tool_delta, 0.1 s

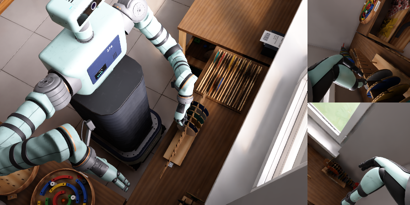R -169 813 140, 0 100 0, 82 0 -58, 81, tips 13 -10 103, 18 89 104, 3 90 105. L 54 1171 425, 29 94 -17, 49 1 87, 2, tips 12 -28 104, 13 -49 106, 6 -37 59. Base. Camera 2091, -6 91 41, 100 7 0

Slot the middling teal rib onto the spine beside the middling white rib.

R500500500500500500500 L486523484498500495503t501501500i499497500m500500502 B500500500
